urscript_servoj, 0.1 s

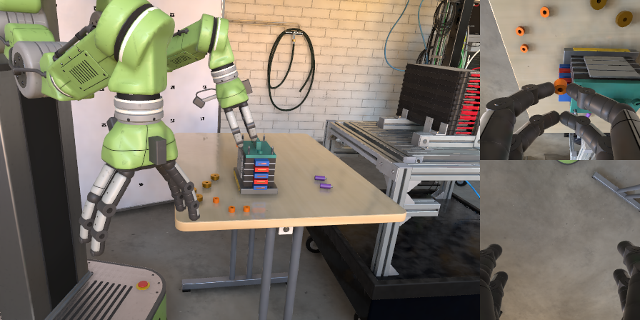R joints 34 -21 76 55 124 142 38, 410 -423 840, 0 0 -100, 61 79 0, 126, tips 18 -74 147, 18 74 147, -18 74 147, -18 -74 147. L joints -35 -23 81 50 23 -117 -2, 492 -5 857, 34 11 -94, -30 96 0, 12, tips 18 14 146, 18 -14 147, -18 -7 144, -18 7 144. Torso joints 658. Base. Camera 606 -846 1099, -14 93 -33, 98 17 5
servoj([0.5989, -0.3617, 1.3277, 0.9562, 2.1703, 2.4821, 0.6622]) # right
rq_move(0) # right
set_thumb([0.018, -0.074, 0.147]) # right
set_index([0.018, 0.074, 0.147]) # right
set_middle([-0.018, 0.074, 0.147]) # right
set_ring([-0.018, -0.074, 0.147]) # right
servoj([-0.6131, -0.3969, 1.4142, 0.8724, 0.3950, -2.0378, -0.0339]) # left
rq_move(232) # left
set_thumb([0.018, 0.014, 0.146]) # left
set_index([0.018, -0.014, 0.147]) # left
set_middle([-0.018, -0.007, 0.144]) # left
set_ring([-0.018, 0.007, 0.144]) # left
set_torso([0.658])
set_base([0.000, 0.000, 0.0000])

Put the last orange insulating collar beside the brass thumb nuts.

servoj([0.5985, -0.3605, 1.3268, 0.9556, 2.1706, 2.4819, 0.6627]) # right
servoj([-0.7489, -0.3417, 1.3223, 0.8028, 0.3215, -1.9557, 0.0952]) # left
rq_move(255) # left
set_thumb([0.018, 0.009, 0.145]) # left
set_index([0.018, -0.007, 0.144]) # left
set_middle([-0.018, -0.006, 0.143]) # left
set_base([0.000, 0.000, 0.0002])
